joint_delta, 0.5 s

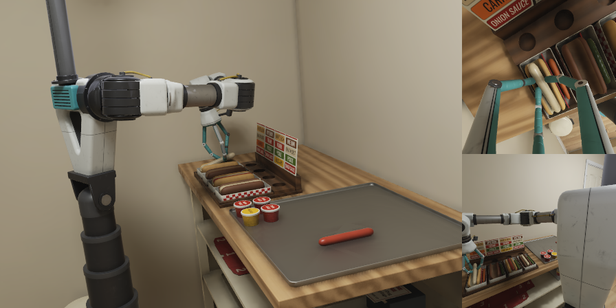R joints 84 11 -83 75 -110 94 60, 593 55 68, 18 -10 -98, -98 -6 -17, 20, tips 0 -15 198, 18 10 199, -12 5 198. Torso joints 386. Base. Camera -625 -1296 504, 67 71 -23, 71 -70 -10

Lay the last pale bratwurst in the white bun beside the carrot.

R500500500500500500500502t500499500i502500500m498500500
